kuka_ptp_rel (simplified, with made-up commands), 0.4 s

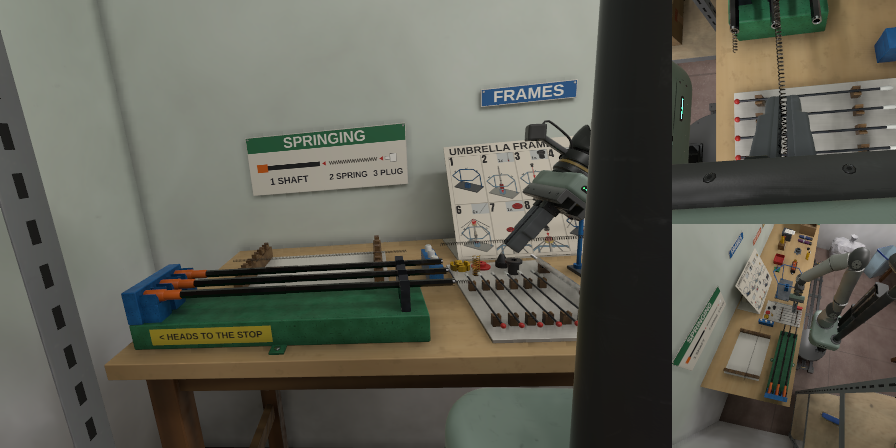R joints 1 3 -13 140 45 62 43, 325 70 116, -5 66 -75, 100 3 -4, 4. Torso joints 378. Camera -229 264 289, 96 15 -22, 13 -99 -9

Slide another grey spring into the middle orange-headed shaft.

PTP_REL {A1 1.89, A2 5.36, A3 -1.08, A4 1.92, A5 2.14, A6 -3.10, A7 -7.71}
GRIP(0.1)
